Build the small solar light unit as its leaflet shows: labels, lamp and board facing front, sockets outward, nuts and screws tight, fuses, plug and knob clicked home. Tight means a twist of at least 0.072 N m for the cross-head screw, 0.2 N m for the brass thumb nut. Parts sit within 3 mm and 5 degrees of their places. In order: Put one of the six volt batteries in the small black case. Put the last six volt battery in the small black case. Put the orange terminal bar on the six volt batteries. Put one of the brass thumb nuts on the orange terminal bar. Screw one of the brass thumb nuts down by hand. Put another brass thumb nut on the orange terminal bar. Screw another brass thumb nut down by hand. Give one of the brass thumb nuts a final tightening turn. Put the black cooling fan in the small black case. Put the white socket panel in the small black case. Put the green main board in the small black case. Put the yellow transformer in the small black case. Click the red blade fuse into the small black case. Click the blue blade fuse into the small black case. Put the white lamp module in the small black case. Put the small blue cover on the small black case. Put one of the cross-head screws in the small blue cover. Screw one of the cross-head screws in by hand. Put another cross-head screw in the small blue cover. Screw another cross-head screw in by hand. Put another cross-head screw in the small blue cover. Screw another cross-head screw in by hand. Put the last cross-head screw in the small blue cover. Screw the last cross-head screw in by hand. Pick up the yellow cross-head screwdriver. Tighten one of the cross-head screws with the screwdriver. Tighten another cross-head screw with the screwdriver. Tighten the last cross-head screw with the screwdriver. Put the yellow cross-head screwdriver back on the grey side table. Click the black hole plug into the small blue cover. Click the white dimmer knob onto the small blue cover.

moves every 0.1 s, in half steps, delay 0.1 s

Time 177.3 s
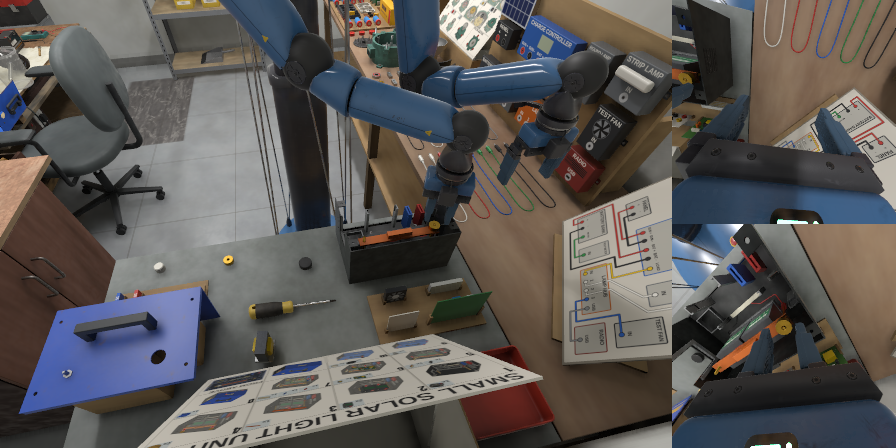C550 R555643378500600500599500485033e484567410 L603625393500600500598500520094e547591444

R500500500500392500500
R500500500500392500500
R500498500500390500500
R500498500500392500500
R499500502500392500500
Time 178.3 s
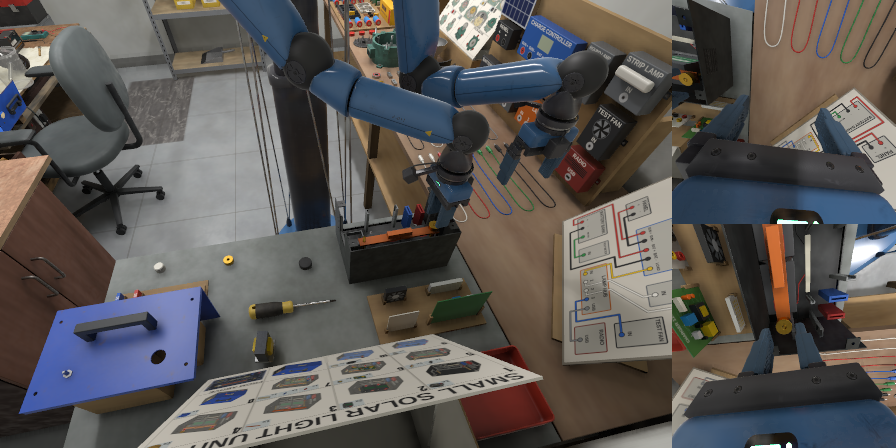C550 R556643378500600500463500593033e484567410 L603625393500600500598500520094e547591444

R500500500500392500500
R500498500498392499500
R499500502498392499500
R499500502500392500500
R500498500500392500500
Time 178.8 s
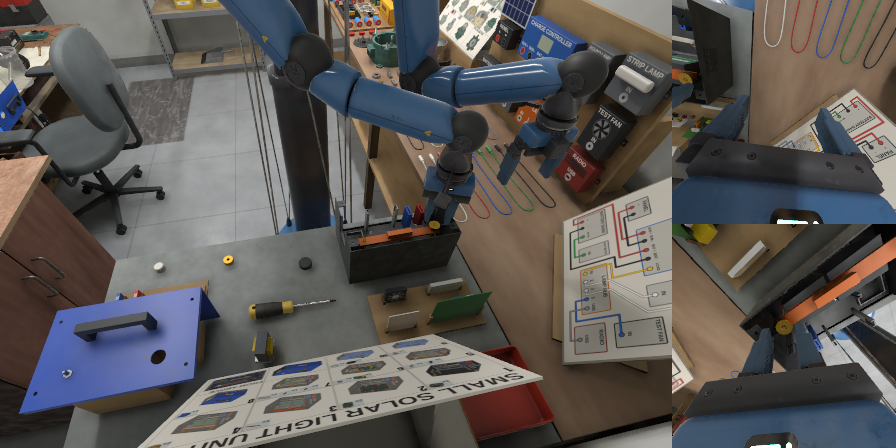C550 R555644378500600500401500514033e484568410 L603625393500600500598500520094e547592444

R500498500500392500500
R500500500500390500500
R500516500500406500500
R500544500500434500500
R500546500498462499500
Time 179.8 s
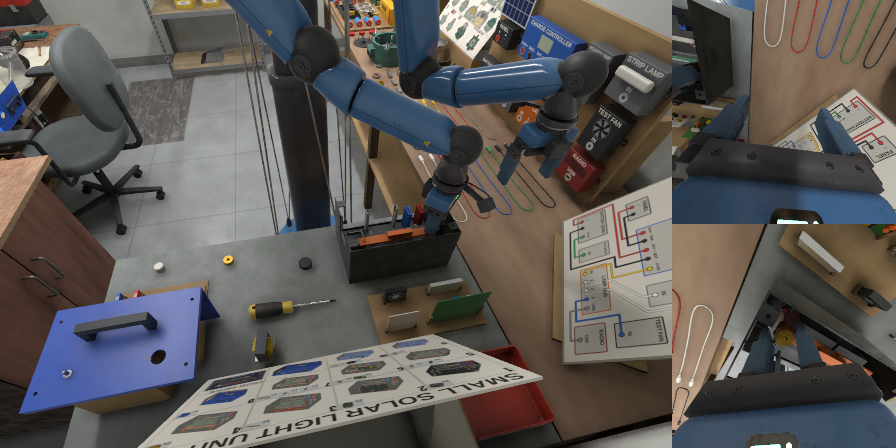C550 R556651378500600500441500419033e487564409 L603625393500600500598500520094e547591444

hold
hold
hold
R500498500500508500500
R500498500500546500500
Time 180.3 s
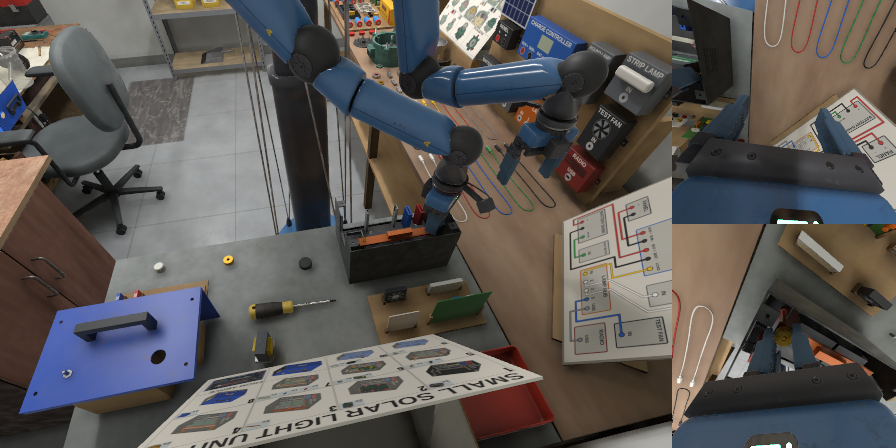C550 R555651378500600500440500420024e487564409 L603625393500600500598500520094e547591444

R500498500500586500500
R500498500500604500500
R500498500500608500500
R500498500500608500500
R500498500500608500500
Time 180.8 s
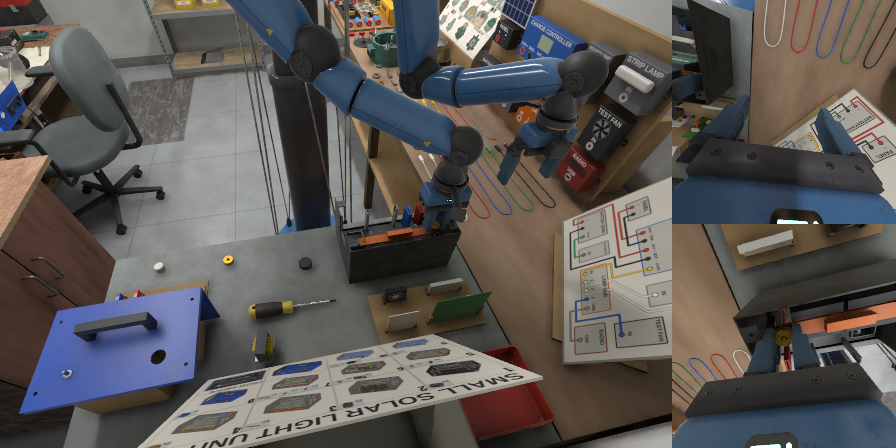C550 R555651378500600500400500494024e488564409 L603625393500600500598500520094e547591444

R500498500500610500500
R500498500500608500500
R500498500500608500500
R500498500500608500500
R500498500500608500500
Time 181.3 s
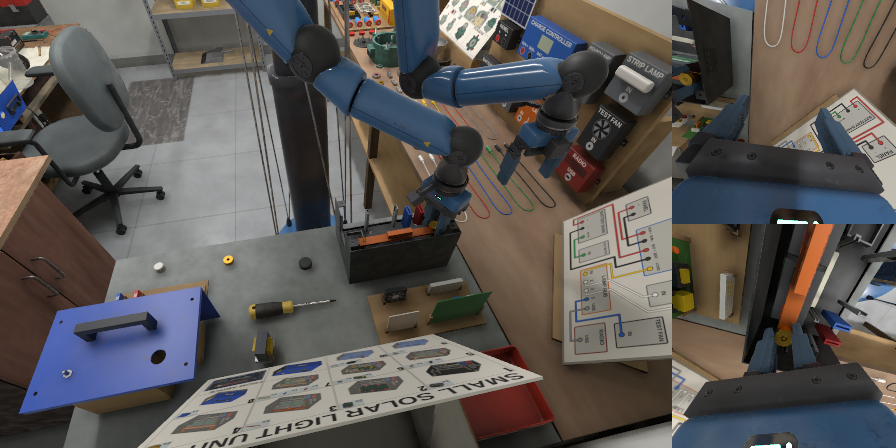C550 R556651378500600500445500583024e488564409 L603625393500600500598500520094e547591444

R500498500500608500500
R500498500500608500500
R500498500500608500500
R500498500500608500500
R500498500500610500500
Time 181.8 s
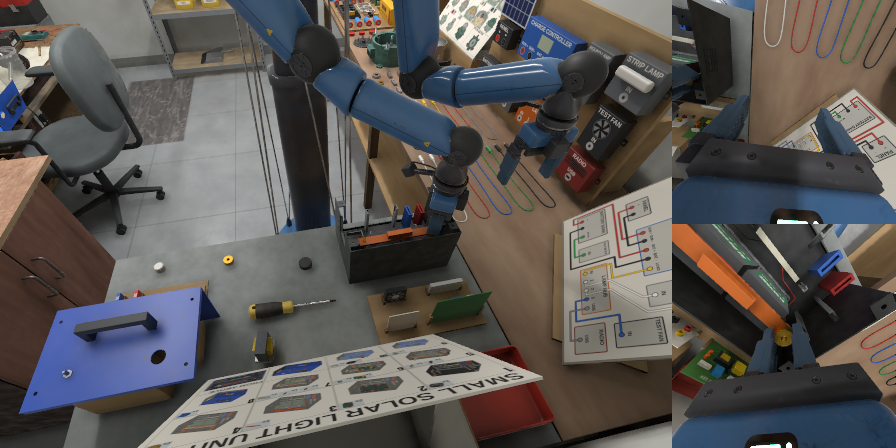C550 R556651378500600500545500590024e488564409 L603625393500600500598500520094e547591444

R500498500500608500500
R500498500500608500500
R500498500500608500500
R500498500500608500500
R500498500500608500500
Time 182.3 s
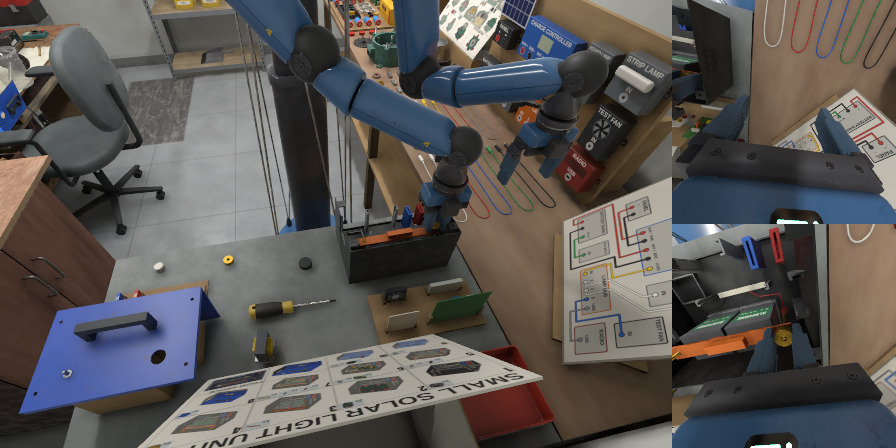C550 R555651378500600500600500506024e487564409 L603625393500600500598500520094e547591444

R500498500500608500500
R500498500500608500500
R502498501500608500500
R502498501500610500500
R502498501500610500500
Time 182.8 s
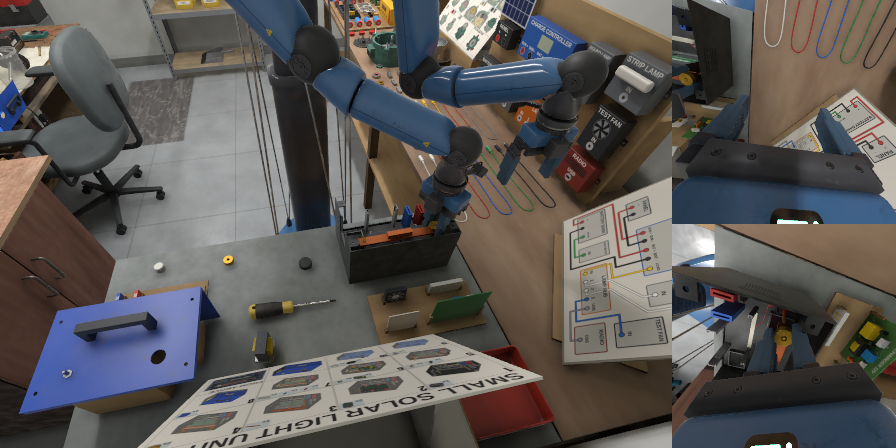C550 R555651378500600500555500417024e487564409 L603625393500600500598500520094e547591444

R500498500500608500500
R500498500500600500500
R500498500500562500500
R500498500500520500500
hold
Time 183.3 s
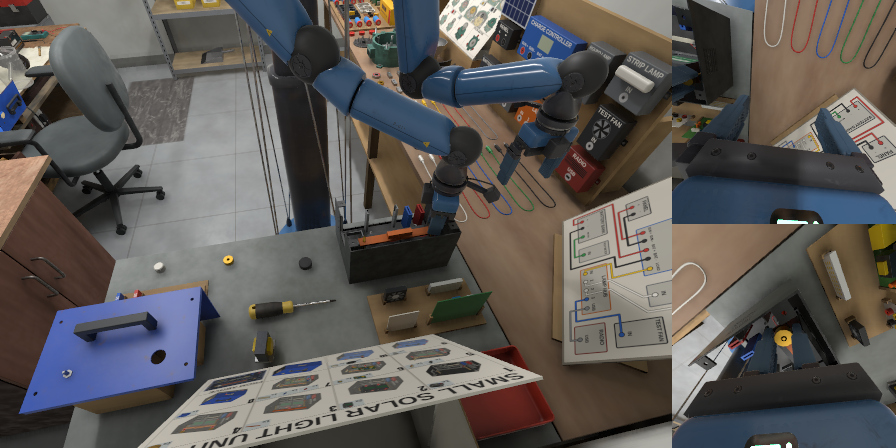C550 R555651378500600500479500402024e487564409 L603625393500600500598500520094e547591444

hold
R502498501500500500510
R502498501500500500509
hold
hold
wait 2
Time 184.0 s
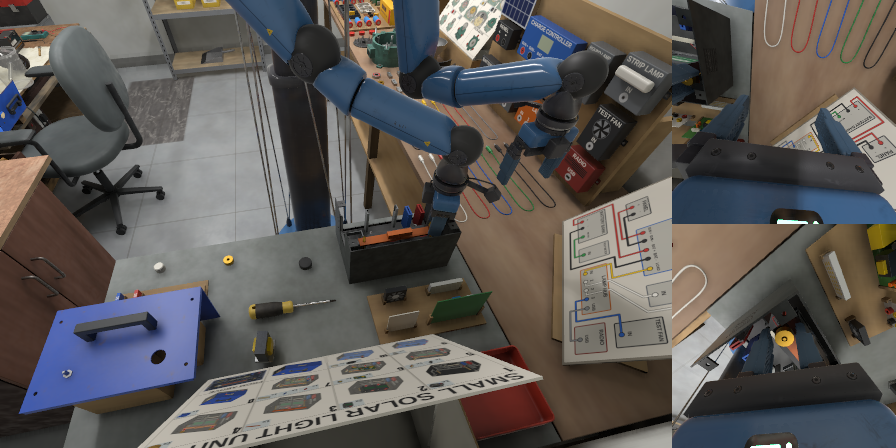C550 R556651378500600500479500402033e488564409 L603625393500600500598500520094e547591444

R497484500500486500500
R498456499500462500500
R498454499500434500500
R499476502500410500500
R499496502502396501500
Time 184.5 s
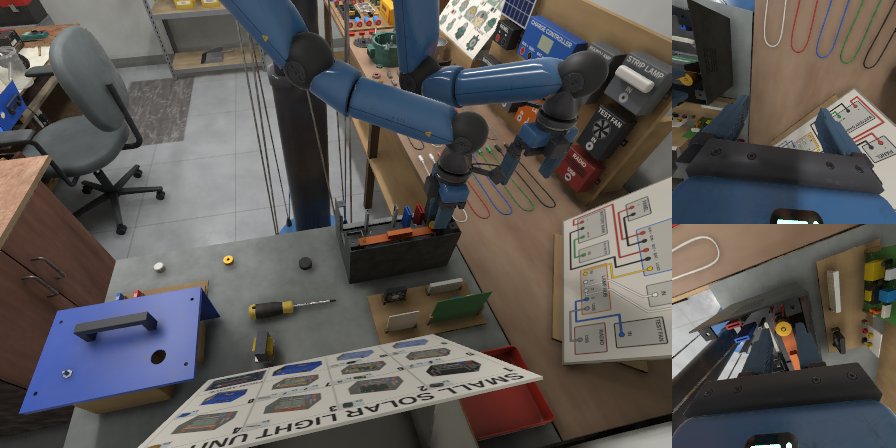C550 R556644378501600500516500401033e485567410 L603625393500600500598500520094e547591444

R500500500502392501500
R500498500500392500500
R499500502500390500500
R499500502500390500500
R500498500500392500500
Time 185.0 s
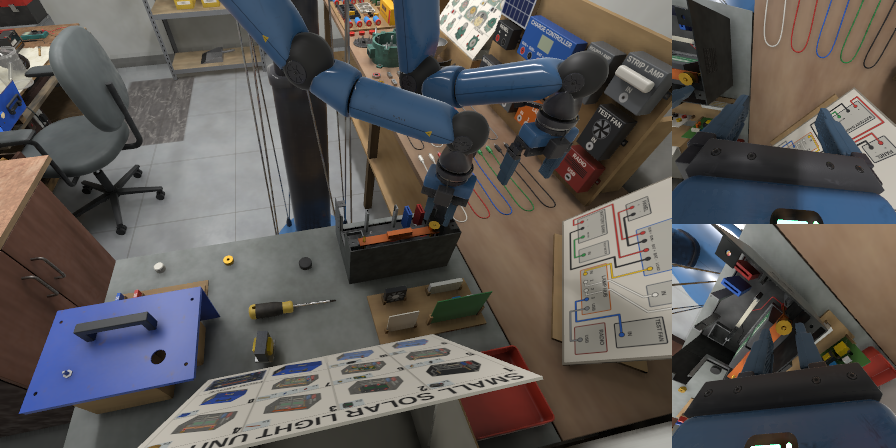C550 R556644378500600500589500455033e484567410 L603625393500600500598500520094e547592444

R500500500500392500500
R500500500500392500500
R500500500500392500500
R500500500500390500500
R499500502500392500500
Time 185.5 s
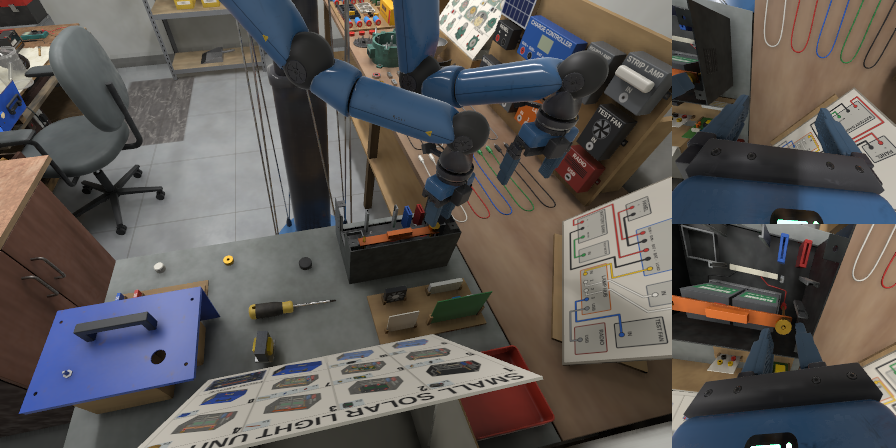C550 R556644378500600500577500564033e485567410 L603625393500600500598500520094e547591444

R499498502500392500500
R499500502500392500500
R500500500500392500500
R500500500500390500500
R500498500500392500500
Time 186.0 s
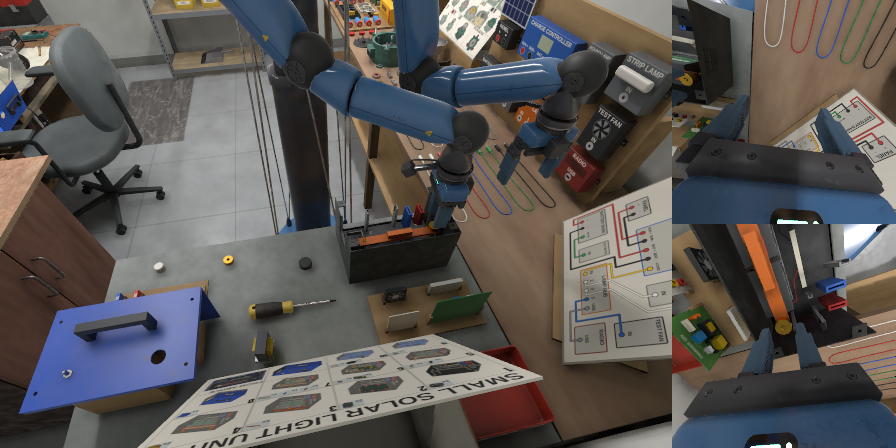C550 R556644378500600500483500599033e485567410 L603625393500600500598500520094e547591444

R498498499500392500500
R498500499500392500500
R500500500500392500500
R500500500498390499500
R500500500498390499500
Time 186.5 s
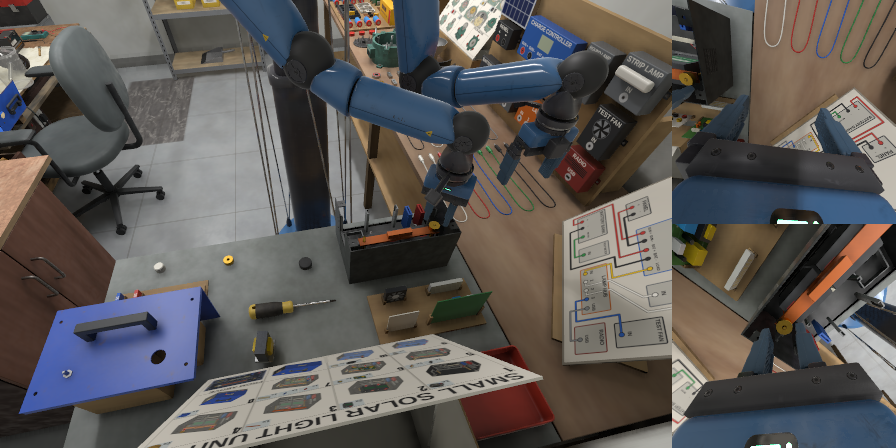C550 R556644378500600500406500534033e485567410 L603625393500600500598500520094e547591444

R499500502500392500500
R500498500500392500500
R500498500500392500500
R500514500500408500500
R500544500500434500500
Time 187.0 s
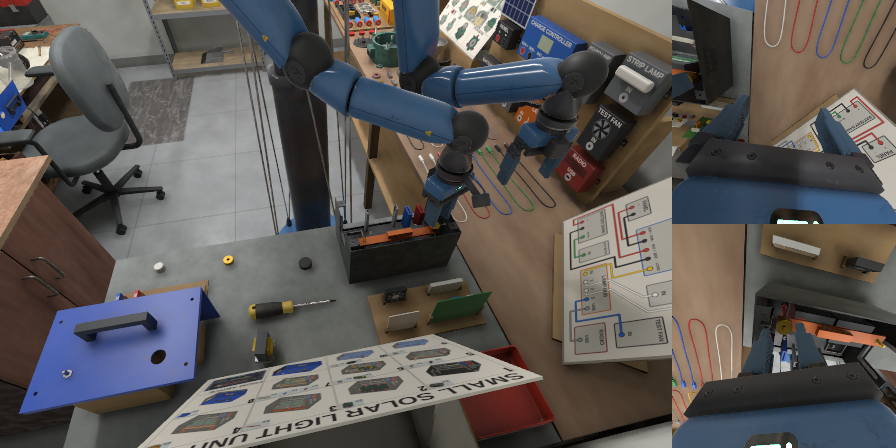C550 R556644378500600500422500437033e484567410 L603625393500600500598500520094e547591444

R500548500500462500500
R500522500500484500500
R502504501
hold
hold
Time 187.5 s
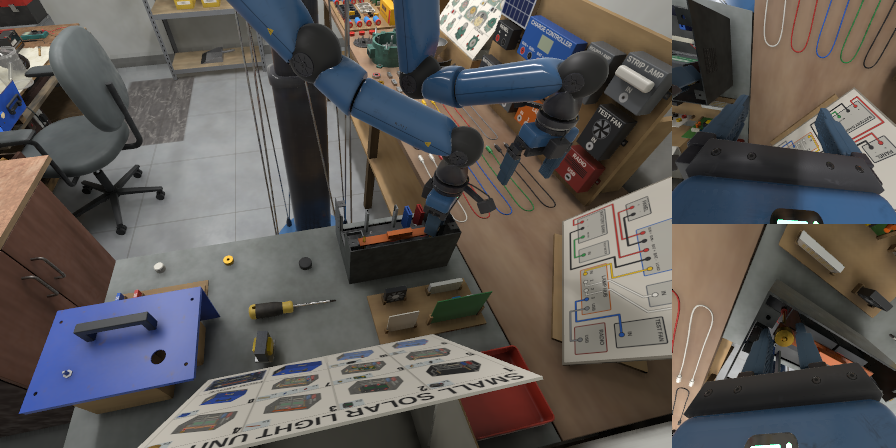C550 R556651378500600500441500419033e488563409 L603625393500600500598500520094e547592444

hold
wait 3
R498500499
hold
R500500500
hold
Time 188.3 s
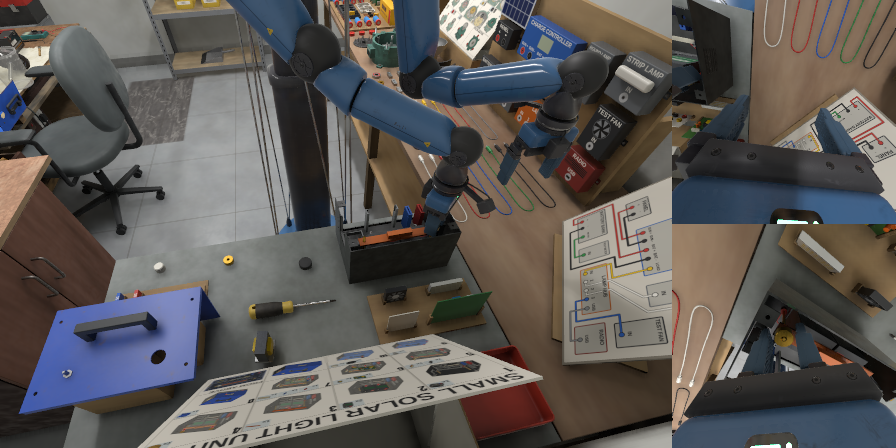C550 R556651378500600500441500420033e488563409 L603625393500600500598500520094e547591444

hold
R499500502500500500467
hold
hold
hold
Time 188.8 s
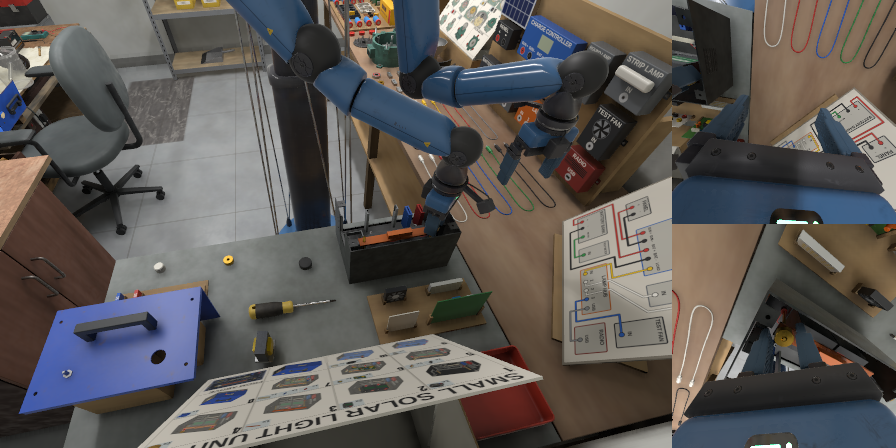C550 R556652378500600500441500420033e488563409 L603625393500600500598500520094e547592444

hold
hold
R500498500500508500500
R500498500500546500500
R500498500500588500500
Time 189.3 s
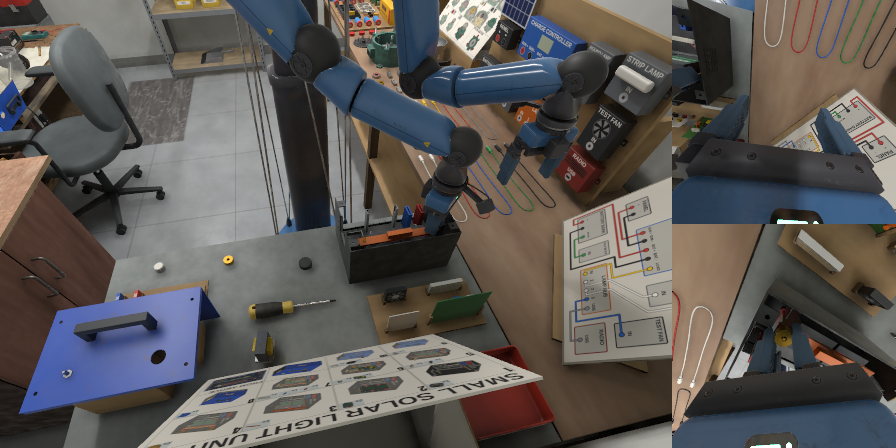C550 R555652378500600500440500420025e488563409 L603625393500600500598500520094e547592444

R500498500500606500500
R500498500500608500500
R500498500500608500500
R500498500500608500500
R500500500500608500500
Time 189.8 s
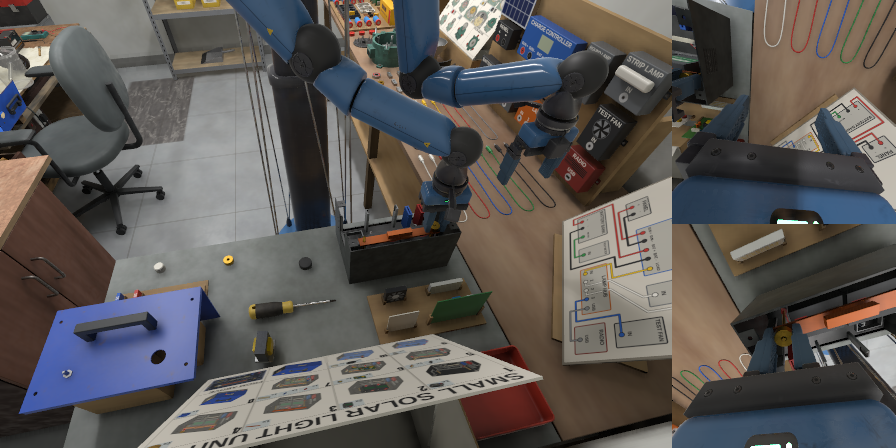C550 R555652378500600500400500505025e488563409 L603625393500600500598500520094e547592444

R500500500500608500500
R500498500500608500500
R500498500500608500500
R500498500500608500500
R500500500500608500500
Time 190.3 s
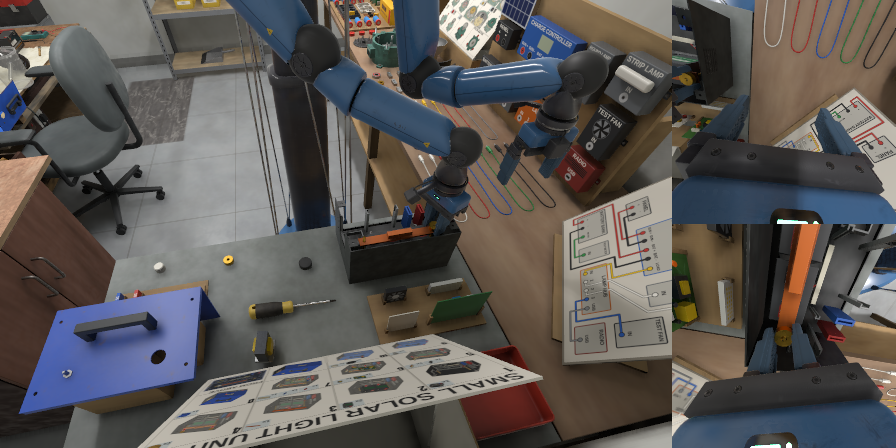C550 R556652378500600500454500589025e488564409 L603625393500600500598500520094e547592444

R500500500500608500500
R500500500500608500500
R500500500500608500500
R500498500500608500500
R500498500500608500500
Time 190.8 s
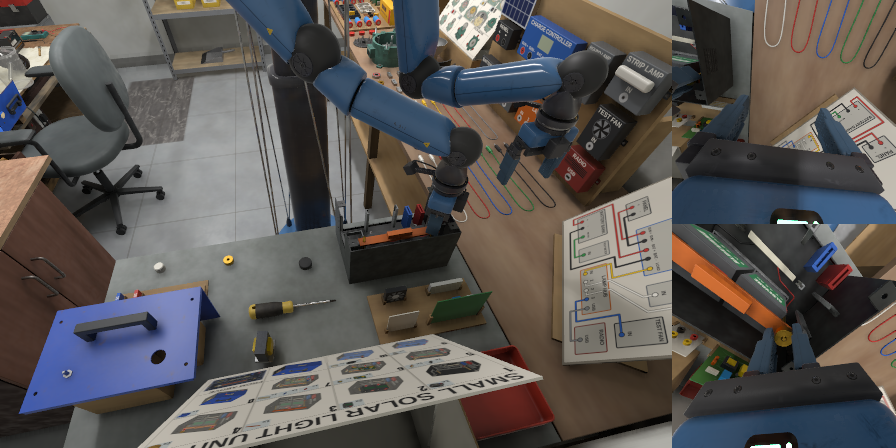C550 R556652378500600500554500584025e488563409 L603625393500600500598500520094e547591444

R500500500500608500500
R500500500500608500500
R500500500500608500500
R500500500500610500500
R500498500500610500500
